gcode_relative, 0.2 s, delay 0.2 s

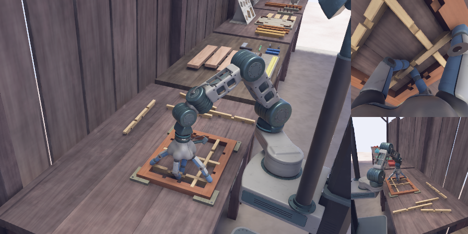R 389 218 21, 0 3 -100, -16 99 3, 8, tips 0 -14 157, 121 0 141, 0 13 157, -120 0 141. Base. Camera -117 1122 876, 44 -74 -50, -85 -53 4

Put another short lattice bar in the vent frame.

G91 G1 X0.0 Y0.0 Z-1.1 A0.0 B0.0 C0.0 S0.0
M100 (ring) -0.3 0.0 -1.0
